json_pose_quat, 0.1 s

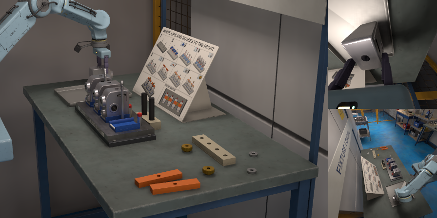R 633 305 98, 0 1 -100, -5 100 1, 65. Base. Camera -64 -1854 707, 40 86 -33, 91 -42 0
{"arm": {"position": [0.633, 0.305, 0.098], "rotation": [0.000, -0.023, 1.000, 0.004], "gripper": 0.065}, "base": [0.000, 0.000, 0.000]}

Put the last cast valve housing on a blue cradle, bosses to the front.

{"arm": {"rotation": [0.001, -0.023, 1.000, 0.000], "gripper": 0.025}}
